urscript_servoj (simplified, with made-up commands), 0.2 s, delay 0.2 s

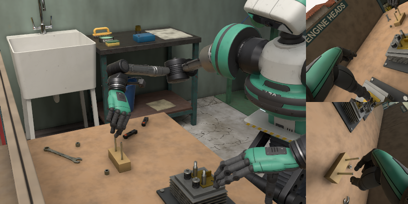R joints 7 63 13 109 93 -73 -74, 482 -355 887, 39 -8 -92, 20 98 0, 8, tips 15 31 125, 15 63 125, 6 44 74, -10 40 66, -21 39 60. L joints 29 35 3 120 73 -81 -25, 503 189 966, 24 -25 -94, -57 75 -35, 96, tips 15 12 123, 21 -106 124, 4 -106 125, -13 -107 122, -28 -104 102. Torso joints 204. Base. Camera 1060 577 1441, -58 -72 -38, -78 63 -2
right: servoj([0.1285, 1.0909, 0.2208, 1.9059, 1.6179, -1.2723, -1.2980])
right: rq_move(235)
right: set_thumb([0.015, 0.031, 0.125])
right: set_index([0.015, 0.063, 0.125])
right: set_middle([0.006, 0.044, 0.074])
right: set_ring([-0.010, 0.040, 0.066])
right: set_little([-0.021, 0.039, 0.060])
left: servoj([0.5004, 0.6163, 0.0533, 2.0872, 1.2678, -1.4125, -0.4292])
left: rq_move(0)
left: set_thumb([0.015, 0.012, 0.123])
left: set_index([0.021, -0.106, 0.124])
left: set_middle([0.004, -0.106, 0.125])
left: set_ring([-0.013, -0.107, 0.122])
left: set_little([-0.028, -0.104, 0.102])
set_torso([0.204])
set_base([0.000, 0.000, 0.0000])

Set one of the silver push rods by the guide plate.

right: servoj([0.1053, 1.0698, 0.2104, 1.8982, 1.5974, -1.2510, -1.3213])
right: rq_move(255)
right: set_thumb([0.015, 0.039, 0.125])
right: set_index([0.016, 0.055, 0.126])
right: set_middle([0.006, 0.043, 0.074])
right: set_ring([-0.010, 0.040, 0.065])
set_base([0.000, 0.000, -0.0003])
